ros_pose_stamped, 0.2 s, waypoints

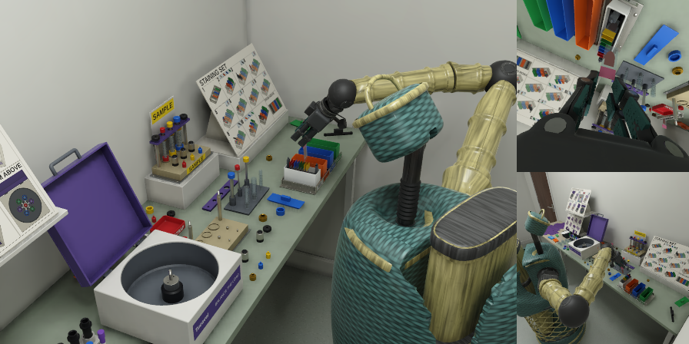R 636 -248 1010, 60 12 -79, -40 90 -17, 25. Base. Camera -598 977 1922, 66 -55 -52, -65 -76 -2
pose: {position: {x: 0.6364, y: -0.2479, z: 1.0105}, orientation: {x: -0.223, y: 0.919, z: -0.013, w: 0.324}}
gripper: {position: 0.0253}
base: {forward: 0.0000, left: 0.0000, turn_left: 0.000}

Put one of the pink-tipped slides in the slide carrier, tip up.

pose: {position: {x: 0.6344, y: -0.2680, z: 0.9867}, orientation: {x: -0.220, y: 0.921, z: -0.017, w: 0.322}}
gripper: {position: 0.0216}
base: {forward: -0.0001, left: 0.0000, turn_left: 0.000}
